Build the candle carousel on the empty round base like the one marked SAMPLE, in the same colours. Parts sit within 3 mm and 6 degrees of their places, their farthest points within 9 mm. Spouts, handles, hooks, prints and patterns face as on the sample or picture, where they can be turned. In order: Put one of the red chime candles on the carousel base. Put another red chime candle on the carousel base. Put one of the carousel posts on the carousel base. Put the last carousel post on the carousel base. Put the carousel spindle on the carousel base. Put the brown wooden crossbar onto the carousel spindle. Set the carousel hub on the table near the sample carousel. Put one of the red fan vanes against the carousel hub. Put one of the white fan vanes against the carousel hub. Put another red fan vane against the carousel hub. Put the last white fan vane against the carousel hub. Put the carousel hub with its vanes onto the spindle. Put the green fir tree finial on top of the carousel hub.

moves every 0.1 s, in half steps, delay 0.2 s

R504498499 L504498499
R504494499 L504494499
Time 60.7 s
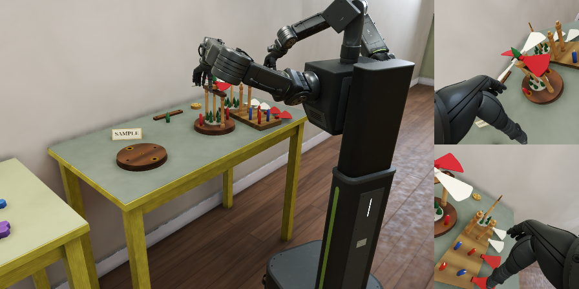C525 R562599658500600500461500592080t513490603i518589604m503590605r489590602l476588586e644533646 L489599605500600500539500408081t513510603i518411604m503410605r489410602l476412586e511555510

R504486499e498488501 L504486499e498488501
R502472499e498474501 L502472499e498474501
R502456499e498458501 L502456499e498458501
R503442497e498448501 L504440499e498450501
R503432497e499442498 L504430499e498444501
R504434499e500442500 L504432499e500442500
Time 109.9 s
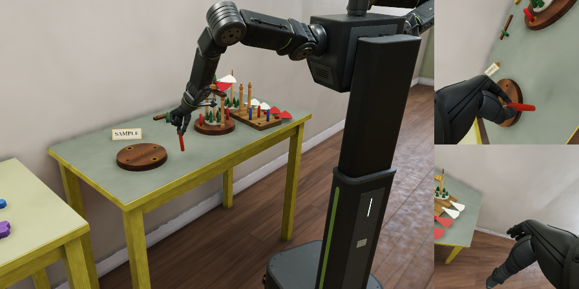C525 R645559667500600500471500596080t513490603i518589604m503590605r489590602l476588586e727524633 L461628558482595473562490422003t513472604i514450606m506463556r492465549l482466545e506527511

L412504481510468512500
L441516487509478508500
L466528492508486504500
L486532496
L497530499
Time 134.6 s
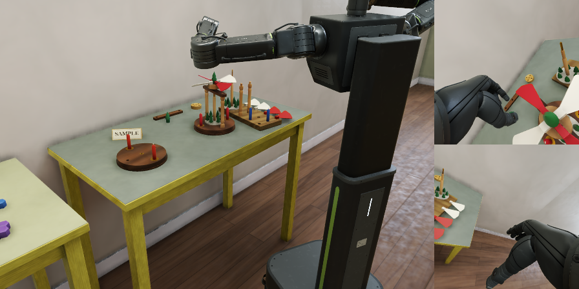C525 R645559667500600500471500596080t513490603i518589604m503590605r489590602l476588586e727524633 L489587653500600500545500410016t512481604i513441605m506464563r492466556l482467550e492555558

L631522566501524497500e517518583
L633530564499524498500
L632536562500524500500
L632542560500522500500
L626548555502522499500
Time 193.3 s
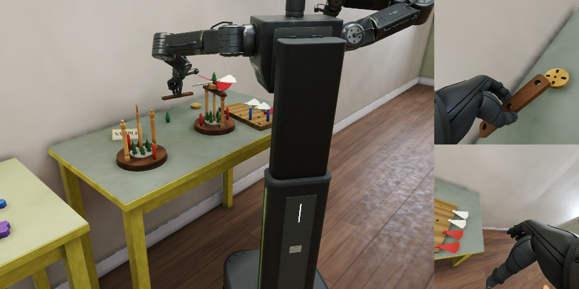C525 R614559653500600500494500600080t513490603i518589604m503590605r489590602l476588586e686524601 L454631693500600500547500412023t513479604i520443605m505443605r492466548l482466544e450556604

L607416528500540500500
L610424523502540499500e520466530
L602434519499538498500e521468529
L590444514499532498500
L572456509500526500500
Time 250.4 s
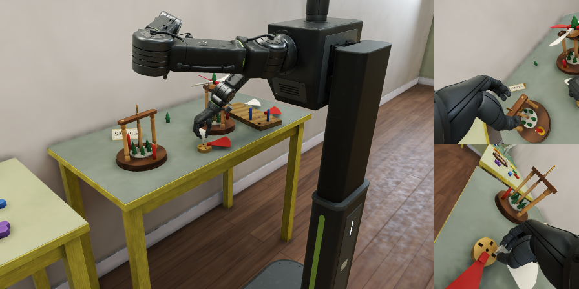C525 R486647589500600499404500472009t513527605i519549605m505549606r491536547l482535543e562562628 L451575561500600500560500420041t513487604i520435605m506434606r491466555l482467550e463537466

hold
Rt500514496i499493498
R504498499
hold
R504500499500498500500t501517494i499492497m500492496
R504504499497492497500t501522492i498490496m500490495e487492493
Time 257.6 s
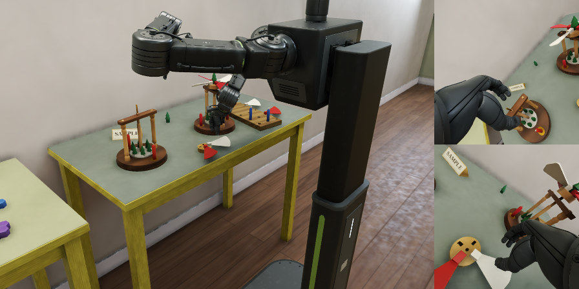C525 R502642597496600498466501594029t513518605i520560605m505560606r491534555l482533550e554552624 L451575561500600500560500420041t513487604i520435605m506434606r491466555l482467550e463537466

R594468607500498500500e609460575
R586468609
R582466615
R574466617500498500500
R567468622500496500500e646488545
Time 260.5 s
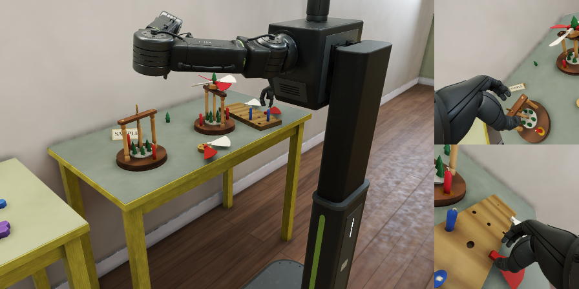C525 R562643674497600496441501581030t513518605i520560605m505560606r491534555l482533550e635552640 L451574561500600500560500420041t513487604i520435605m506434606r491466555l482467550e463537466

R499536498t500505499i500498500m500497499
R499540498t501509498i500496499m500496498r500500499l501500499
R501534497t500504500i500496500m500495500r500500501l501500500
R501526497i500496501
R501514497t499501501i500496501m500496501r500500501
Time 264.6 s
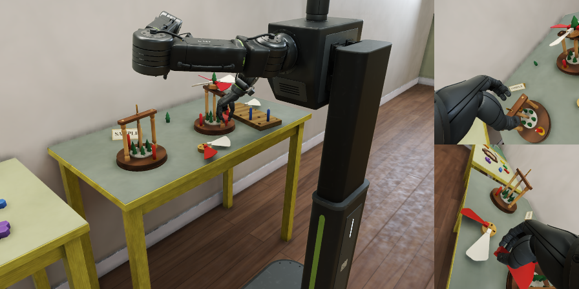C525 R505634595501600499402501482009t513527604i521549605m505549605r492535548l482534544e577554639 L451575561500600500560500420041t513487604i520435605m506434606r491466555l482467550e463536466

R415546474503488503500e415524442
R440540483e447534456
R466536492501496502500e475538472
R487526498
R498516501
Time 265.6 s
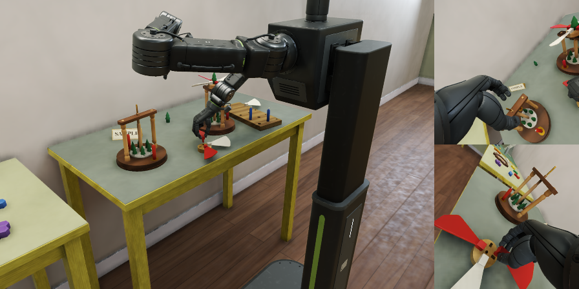C525 R485646588500600500404500472009t512527604i521549605m505550606r492535547l482535543e561561628 L451575561500600500560500420041t513487604i520435605m506434606r491466555l482467550e463537466

hold
R504498501
R505498503
hold
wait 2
R504500499
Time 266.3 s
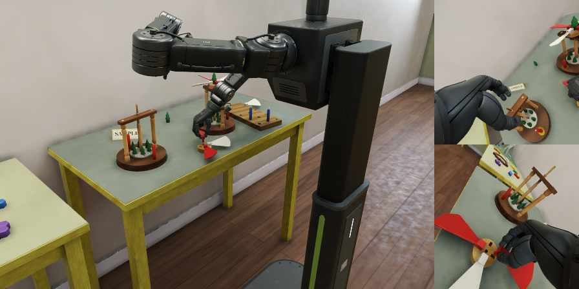C525 R485646589500600500404500472009t512527604i521549605m505550606r492535547l482535543e561561628 L451575561500600500560500420041t513487604i520435605m506434606r491466555l482467550e463537466

hold
R504500499501500502500t503517494i498491497m500493497r499501500
R506504498506500506500t503521492i497489496m500490496
R508510498510502512500t503522491i497488495m499490495
R508514498509502510500
R506514500t503522491
R504512501
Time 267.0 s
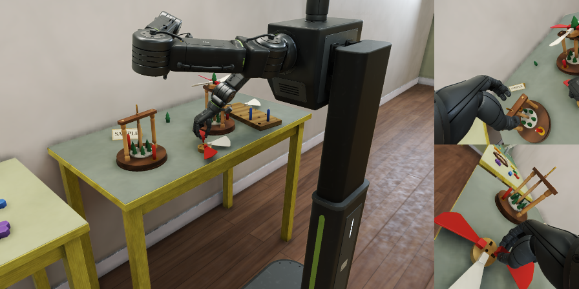C525 R486647589497600503404498472008t513528604i520549605m505549605r491536547l482535543e564566629 L451575561500600500560500420041t513487604i520435605m506434606r491466555l482467550e463537466

R502514499
R502514499
R502516499
R504518501
R504522501
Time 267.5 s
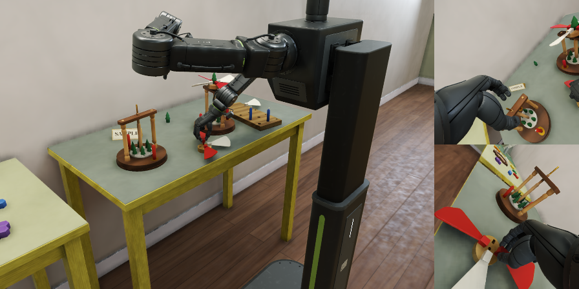C525 R486650589495600505404497473008t513528604i519549605m505549605r491536547l482535543e564568628 L451575561500600500560500420041t513487604i520435605m506434606r491466555l482467550e463536466

R504522501
R504524501
hold
hold
hold
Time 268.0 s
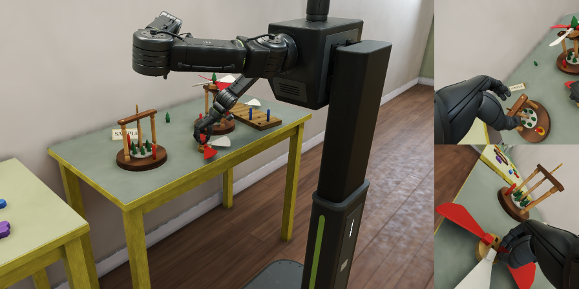C525 R486653589495600505404496473008t513528604i519549605m505549605r491536547l482535543e564571627 L451575561500600500560500420041t513487604i520435605m506434606r491466555l482467550e463536466

hold
R504504499
R504498499
R504496501
R504496501
R504496501501506502500
R504496501501512502500
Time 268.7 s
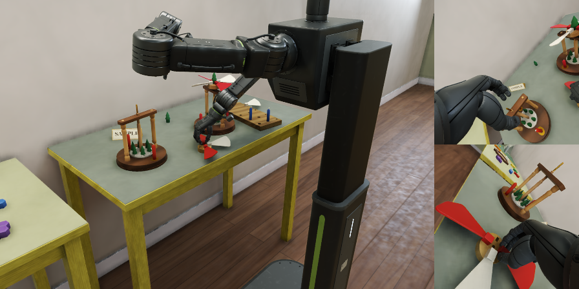C525 R486653589495600505404497473008t513528604i519549605m505549605r491536547l482535543e564571627 L451575561500600500560500420041t513487604i520435605m506434606r491466555l482467550e463537466

R506496500500524500500
R508498500500534500500
R508498500500542500500e512534492
R511498501501548502500e512536490
R511498501501550502500t502522491m500490496
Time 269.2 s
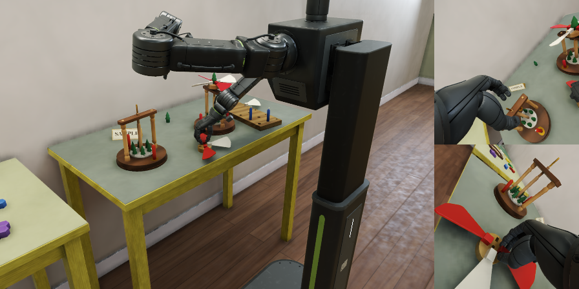C525 R486653589496600505401497486008t513528604i519549605m505549605r491536547l482535543e567575627 L451574561500600500560500420041t513487604i520435605m506434606r491466555l482467550e463537466

R511498501501550502500
R510498499500550500500
R510500499500550500500
R510498497500550500500
R510498497500552500500e487524473
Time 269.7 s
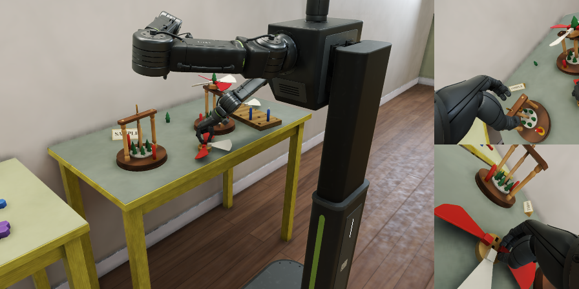C525 R488653589498600506402497520008t512528604i519549605m505549606r491536547l482535543e569582624 L451575561500600500560500420041t513487604i520435605m506434606r491466555l482467550e463537466

R511498496502552499500
R511498495502552499500
R511500495503550501500
R508498493501550502500e474510468
R508500491500550500500e436456476
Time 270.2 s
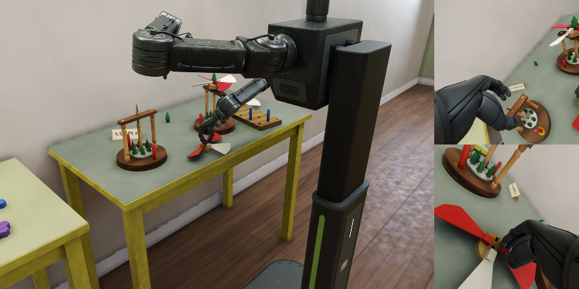C525 R490653588501600507416497554008t512528604i519549605m505549606r491536547l482535543e566588618 L451575561500600500560500420041t513487604i520435605m506434606r491466555l482467550e463537466

R508498491500550500500e407410476
R508498498500550500500e399392471
R508496500502552499500e410400459
R507496502502552499500e423418448
R508496500502550499500e437436444
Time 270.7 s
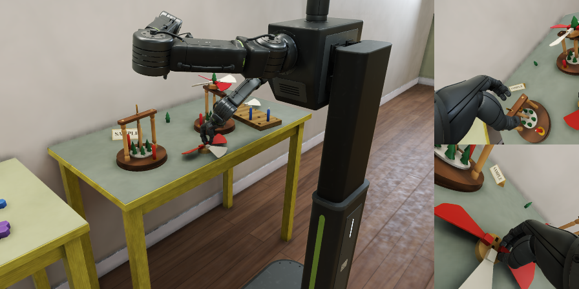C525 R491653586502600506439497579008t512528604i519549605m505549606r491536547l482535543e551574612 L451575561500600500560500420041t513487604i520435605m506434606r491466555l482467550e463537466

R506496498500544500500e451454448
R505496496499536498500t502517494i499491497m500492496e464468457
R503496497499528498500t501506498i500497499m500497499
R503498497500520500500t500499500i500501500m500501500e484488476
R504498499t500499500i499501500m499501500
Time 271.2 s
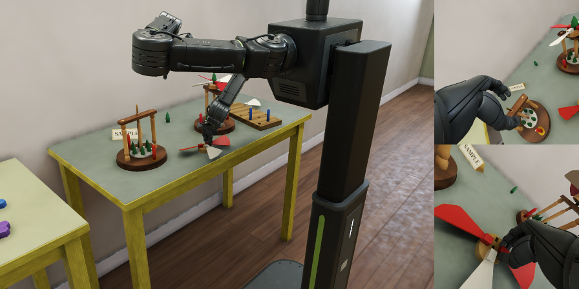C525 R492653586504600505466496594009t512528604i520549605m506550606r491536547l482535543e542565603 L451575561500600500560500420041t513487604i520435605m506434606r491466555l482467550e463537466

Rt500499500i499502500m500502500
Rt500498500i500502500m500502500
Rt500495500i500505500m500506500r500499501l500500501
Rt501494500i500507500m500507499r500500503
Rt501496500r500499503l501498504
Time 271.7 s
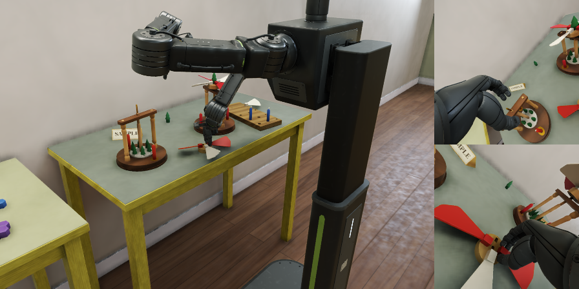C525 R492653586504600505473496596015t512525604i519552606m505553606r491536547l482535543e541564602 L451575561500600500560500420041t513487604i520435605m506434606r491466555l482467550e463536466

Rr501497504l501497504
Rr500499505l500499504
Ri501500500r500500504l500500503
hold
R502492499r500500502
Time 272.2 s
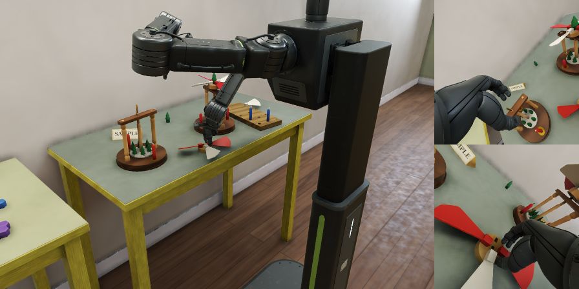C525 R492653586504600505473496596026t513520604i519559606m505559605r492534553l482533548e541564602 L451575561500600500560500420041t513487604i520435605m506434606r491466555l482467550e463536466

R502478499l500500501e494480500
R503464501e493466504
R503456501500496500500e494460508
R503452503498490501500e502462520
R504450507496484501500e513466536
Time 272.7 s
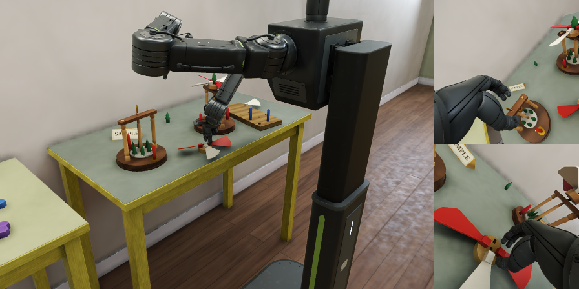C525 R492650586504600505472496596026t513520604i520558606m505559605r492534556l482533550e540560602 L451575561500600500560500420041t513487604i520435605m506434606r491466555l482467550e463537466

R505446509495480504500e520468544
R508436512495482504500
R509438510495488504500
R509448508
R508464504496498501500
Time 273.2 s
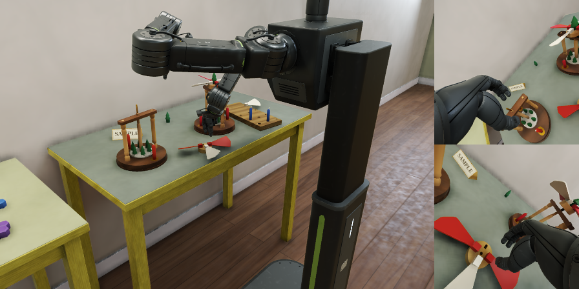C525 R492639587502600503462498593026t513520604i520558606m505559605r492534556l482533550e543552611 L451575561500600500560500420041t513487604i520435605m506434606r491466555l482467550e463536466

R505480503
hold
R503496501
hold
hold
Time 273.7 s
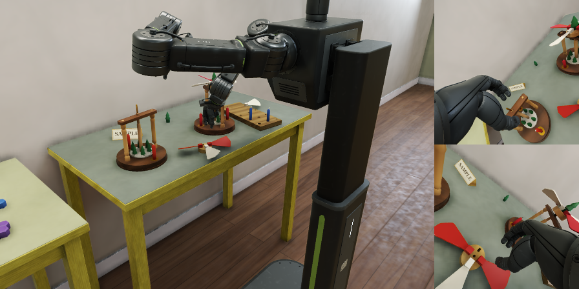C525 R493633588502600501461500592026t513520604i520558606m505559605r492534556l482533550e545549613 L451575561500600500560500420041t513487604i520435605m506434606r491466555l482467550e463536466

R508498504
R528500515503498501500e508488512
R561502534503496501500
R599502549501494502500
R623500552499494503500
R622498542496494501500e564476566
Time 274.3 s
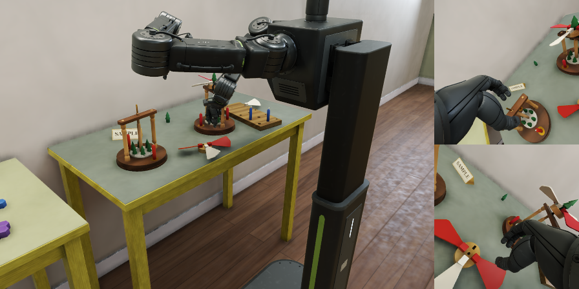C525 R500633592501600502459498591026t513520604i520558606m505559605r492534556l482533550e549546618 L451575561500600500560500420041t513487604i520435605m506434606r491466555l482467550e463537466

R594496525e548480546
R555496510
hold
hold
hold
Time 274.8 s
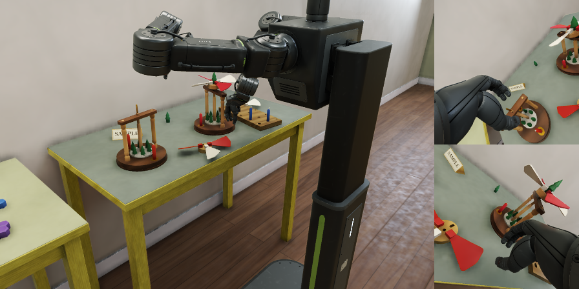C525 R516633598500600500457500590026t513520604i520558606m505559605r492534556l482533550e558543627 L451574561500600500560500420041t513487604i520435605m506434606r491466555l482467550e463537466

hold
R505498503i500501500
R509496516498500501500t500498500i500502500m500502500
R516492533
R530488564m500501500e545468532
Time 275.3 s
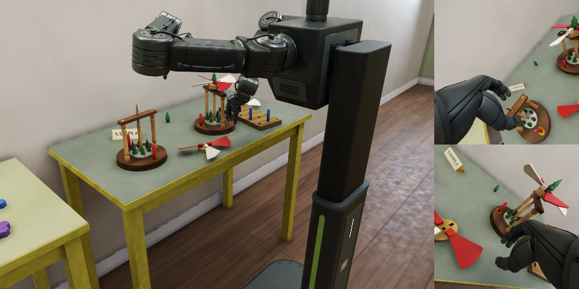C525 R517633598500600500457500590027t513519604i520559606m505560605r492534556l482533550e558543627 L451575561500600500560500420041t513487604i520435605m506434606r491466555l482467550e463536466

R543484591501502502500e565456543
R551480616e589450552
R554476628499502503500e609456554
R554476634e633476559
R555478636e654504557
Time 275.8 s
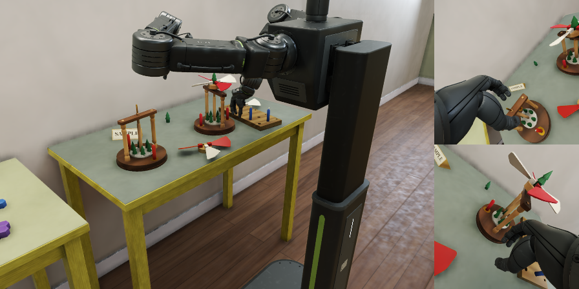C525 R524630616499600500457500590030t512518604i520560606m505561605r492534556l482533550e572535636 L451575561500600500560500420041t513487604i520435605m506434606r491466555l482467550e463537466

R551480639e661526549
R550482642501500502500e657540533
R544484643501498502500e646546520
R540488645e628548509
R535492646501496502500e603550502
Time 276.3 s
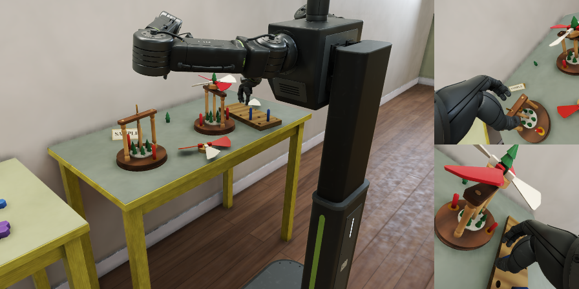C525 R533626644499600498457501590030t512518604i520560606m505561605r492534556l482533550e603539645 L451575561500600500560500420041t513487604i520435605m506434606r491466555l482467550e463537466

R529496648501494502500e572538497
R525502647501492504500
R518508647501490504500
R513518645499486504500
R506526642499484503500
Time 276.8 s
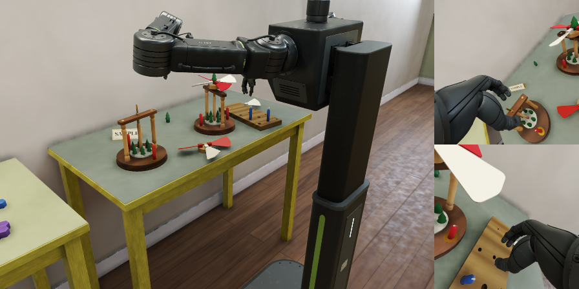C525 R539626674498600497453501588030t512518604i520560606m505561605r492534556l482533550e618546645 L451574561500600500560500420041t513487604i520435605m506434606r491466555l482467550e463537466

R505538637501482502500e448534501
R501548625501482504500
R499558599503486503500
R498564568503490503500
R497558537
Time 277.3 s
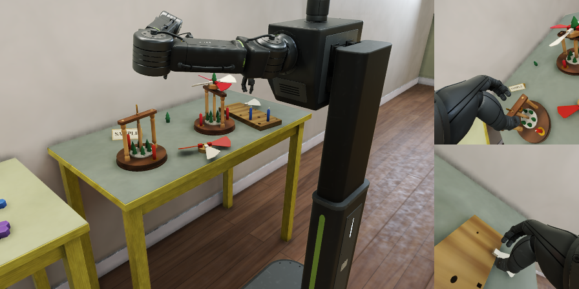C525 R540634701497600495443502582030t512518604i520560606m505561605r492534556l482533550e609553645 L451574561500600500560500420041t513487604i520435605m506434606r491466555l482467550e463537466

R496546514
R496528501
hold
R499504496501500502500
hold
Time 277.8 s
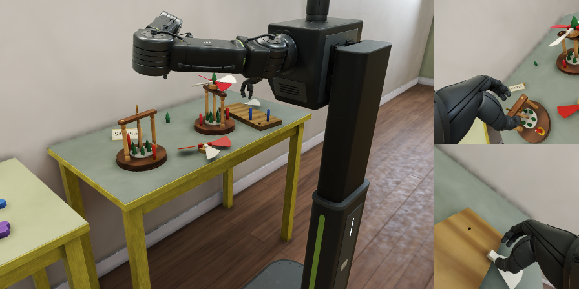C525 R540643706496600496441501581030t512518604i520560606m505561605r492534556l482533550e602560644 L451574561500600500560500420041t513487604i520435605m506434606r491466555l482467550e463537466

hold
hold
R498512494
R498524492t500503500i500496500m500497500
R498536492502500499500i499497500m500498500
R501538496t501508499i499495499m500496499r500500498l501500499
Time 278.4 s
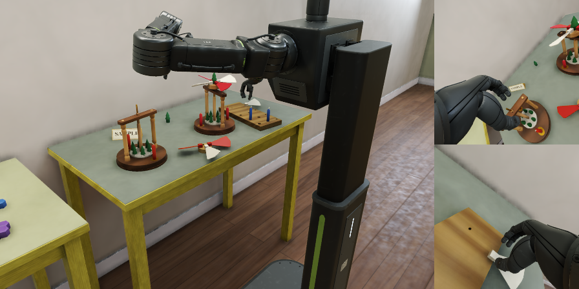C525 R540644705496600496441500581030t512518604i520560606m505561605r492534556l482533550e602562644 L451574561500600500560500420041t513487604i520435605m506434606r491466555l482467550e463537466

R501534497t500504500i500495500m500496500r500499500l501500500
R501526497t500504500i500495500m500495500
Ri500496500m500496500r500500501l500500501
Rt500503500i500495500m500495500
Rt500504500i500495500m500495500
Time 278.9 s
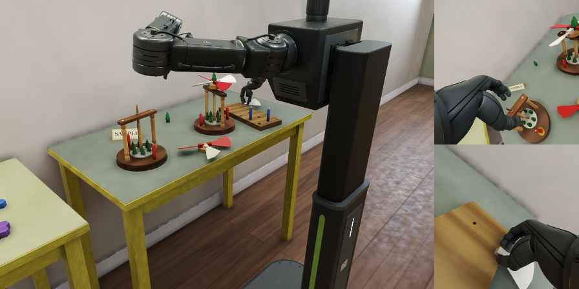C525 R539651705496600497441500581016t513525604i520553605m505554605r492533555l482533550e599567642 L451575561500600500560500420041t513487604i520435605m506434606r491466555l482467550e463537466

Ri500495500m500496500
Rt500501500i500498500m500499500
Rt500507498i499497499m500498499r500500499l500500499
Rt501512496i499494497m499496497r500500497l500500498
Rt501514495i499493497m499494497l501500498
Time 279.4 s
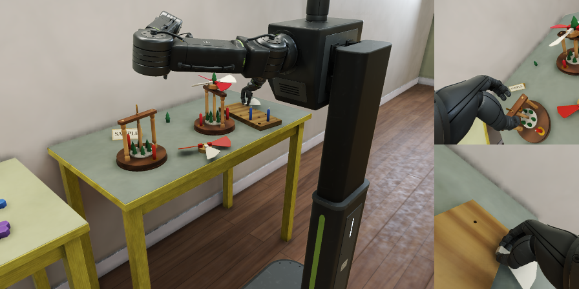C525 R539651705496600497441500581012t513525605i520549606m506550606r492534556l482533550e598567642 L451575561500600500560500420041t513487604i520435605m506434606r491466555l482467550e463537466

R500498494r500500497l501500498
Rt501514496i498492498m500494498l501500498
Rr500500498l500500498
Ri498492497r500500498l500500498
hold
